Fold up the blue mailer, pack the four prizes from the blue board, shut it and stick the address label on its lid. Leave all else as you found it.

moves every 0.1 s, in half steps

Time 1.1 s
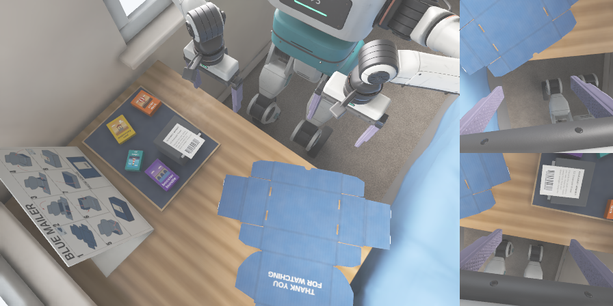C569 R482677361500600500419500559128e451621429 L561676334500600500419500559128e635620329

hold
B500500503
B500500512
B500500525
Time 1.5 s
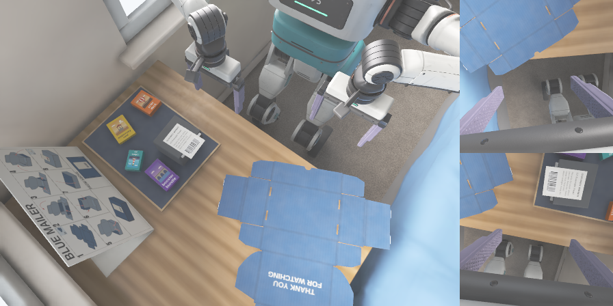C569 R484677359500600500418500557128e451621427 L563676334500600500418500557128e636620330

R502500498 B500500537
L502500500 B500500547
L502500500 B500500556
R502500500 L502500500 B500500564
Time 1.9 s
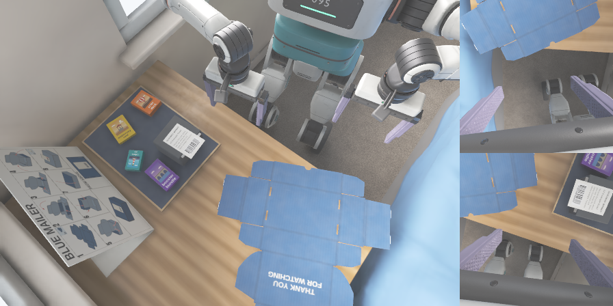C569 R499677347500600500410500543128e455621410 L581676334500600500410500543128e652620341

B500500570
L502500500 B500500573
B500500574
B500500574
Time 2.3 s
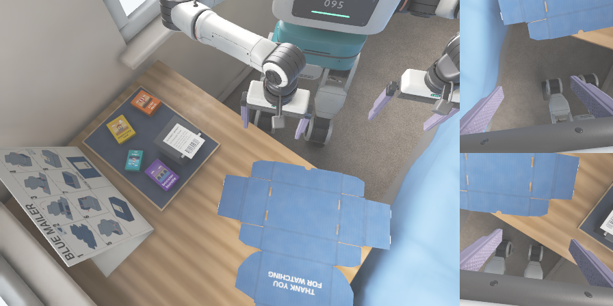C569 R520677335500600500403500524128e465621386 L603676339500600500403500524128e673620362

B500500571
B500500567
B500500560
B500500552
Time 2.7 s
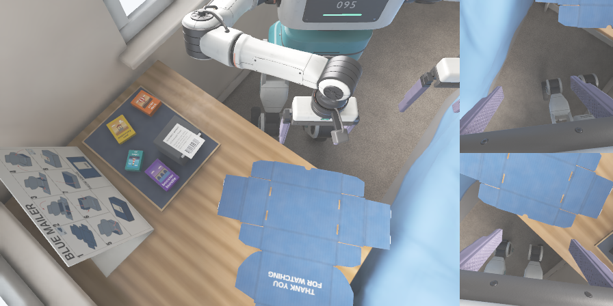C569 R543677327500600500400500503128e480621365 L624676348500600500400500503128e688620385

L498500500 B500500542
B500500531
R498500500 B500500519
L498500498
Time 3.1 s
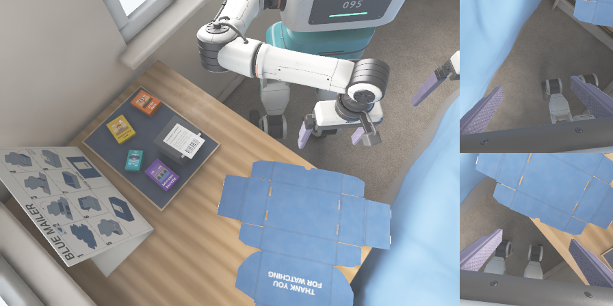C569 R556677325500600500400500493128e488621356 L633676354500600500400500493128e693620398

R498500500 B507500491
B518500473
R496502496 L498502496 B530499456
B538498445
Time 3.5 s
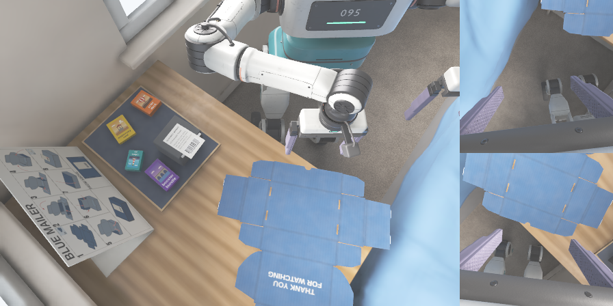C569 R544677318500600500400500503128e482621356 L624676339500600500400500503128e689620381

L496500498 B541498441
B539498443
L500500500 B533498451
B524499465
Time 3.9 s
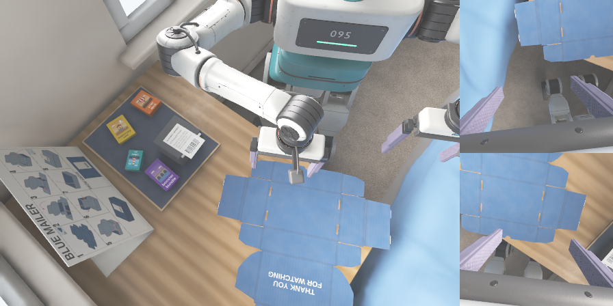C569 R523677307500600500402500519128e467621355 L605676314500600500402500519128e676620344

B511500483
R504498502 L506498504
hold
hold
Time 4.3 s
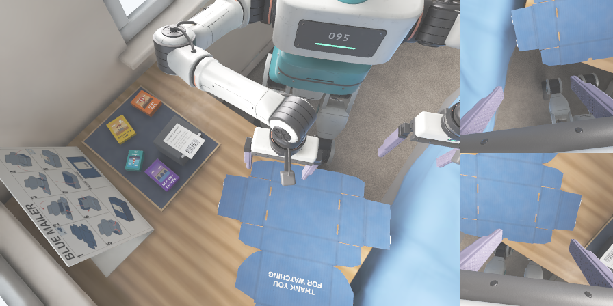C569 R522677307500600500402500521128e465622355 L604675313500600500402500521128e674620338

hold
hold
L500500500
hold
hold
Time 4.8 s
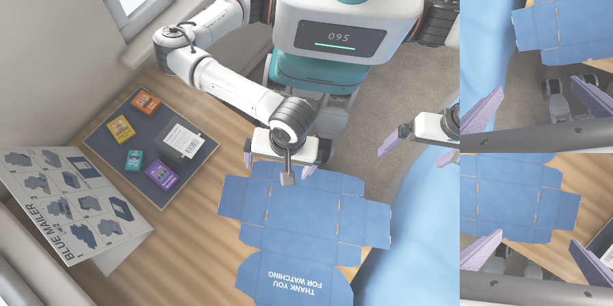C569 R521677306500600500402500521128e465621355 L604675313500600500402500521128e674620338

hold
hold
R500506500e500506500 L500506500e500506500
R500522500e500522500 L500520500e500522500
R500538500e500538500 L500538500e500536500
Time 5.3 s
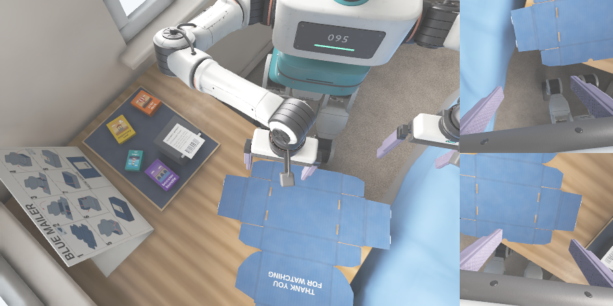C569 R521678306500600500402500521128e465624355 L604677313500600500402500521128e674622338

R500546500e498544500 L500548500e500544500
R500548500e498544500 L500548500e502546500
R500546500e500544500 L500544500e502544500
R500536500e502540500 L500536500e500538500
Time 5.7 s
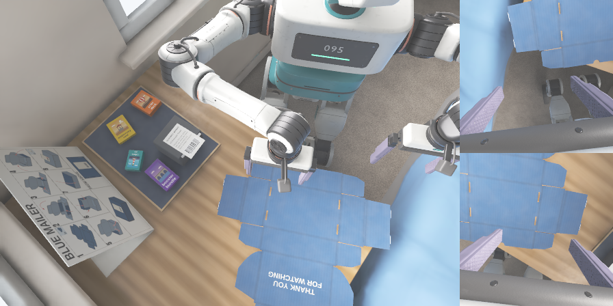C569 R521690306500600500402500521128e465634355 L604689313500600500402500521128e674632338

R500518500e502526500 L500518500e498526502
Re502508500 L500504500
hold
hold
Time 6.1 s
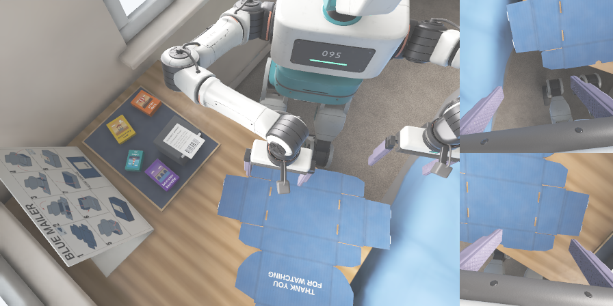C569 R521692306500600500402500521128e465637355 L604691313500600500402500521128e674635338

hold
R494506498500500500462 L500506494500500500462
R472524496500500498500 L497526468500500502500
R446546493500500496500 L495548440
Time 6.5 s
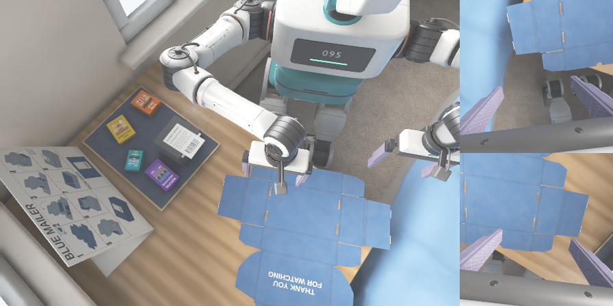C569 R519695306500600500402500521127e463638356 L604693310499600500402499521128e673637337

R434556489500500496500 L493558428502500504500
R436556491498498496500 L493558428500498504500
R438554493 L493558428498498504500
R436556491500500496500 L493558426498500504500e478518478
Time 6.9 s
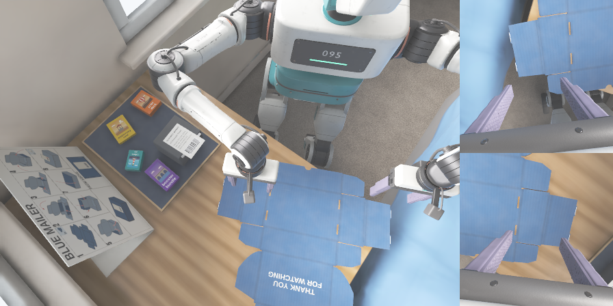C569 R506705304503600499402503520090e453646361 L603705296497600502402497520090e669643331

R434556491500500496500 L493558426498500504500
R438550491498500498500 L493554430498500504500
R464530495 L495534458
R490510498500500500500
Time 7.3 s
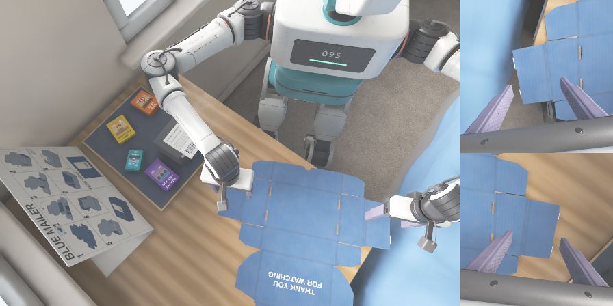C569 R492717302506600499402506520090e448652366 L602717280495600502402494520090e663647327

hold
hold
R500510500 L468502507502498508460
R500520500 L436504513504498514460
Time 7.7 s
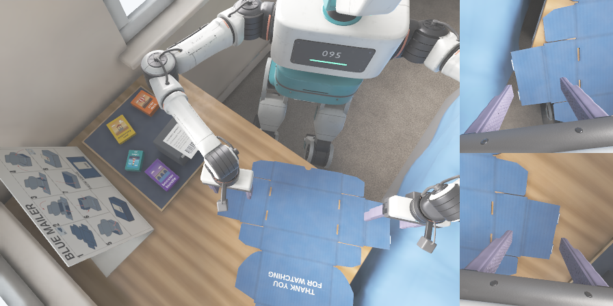C569 R493718302506600499402506520090e448653366 L599717281492600502402492519090e663647326

R500526500 L424506515502500516460
R500524500e498502502 L422506517502500516500
R500524502 L424506517504500516460
R500522500 L424504515504500516460
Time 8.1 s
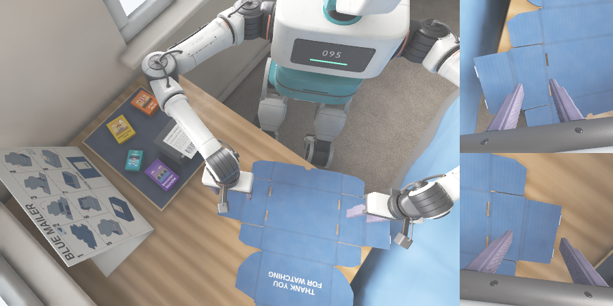C569 R493723302506600499402506520090e448654366 L582719284480598504404480519050e657649323

R498524500 L424504515502500516460e476506488
R500522500 L426504517502500516460e478506490
R500518500 L426504517504502518460e474510488
R500514500 L426506515504500518469e474514488
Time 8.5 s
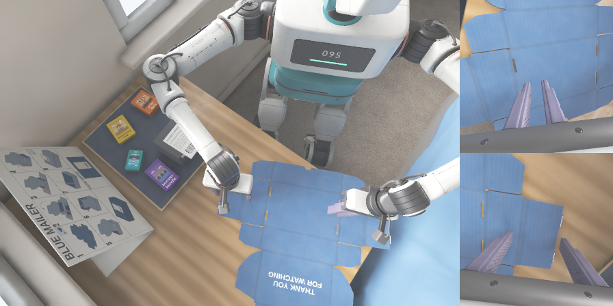C569 R492728302506600499402506520090e448656366 L567720287470595506407470519020e651651320

R500510500 L426504515502500516500
R500508500 L424504517502500516500
R500506500 L424504515502500516500
R500506500 L430508515504500516500
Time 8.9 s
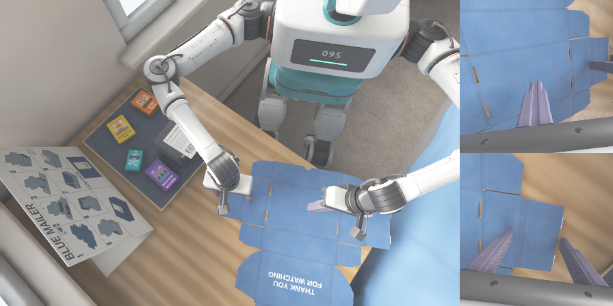C569 R492730302506600499402506520090e448657366 L548721291457590509412457518000e644655317

R500508500 L444522513502500512500
R500508500 L460540509500500508500
R500506500 L480542504500500506500
R500506500 L496538500
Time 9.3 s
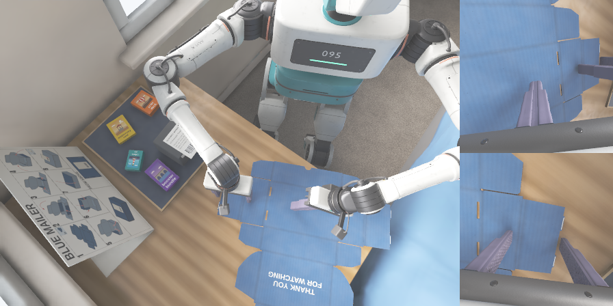C569 R492732302506600499402506520090e448658365 L539728293451587510415450517000e640661316

R500508500 L500532498
R500510500 L500526500
R500512500 L500520500
L502520500
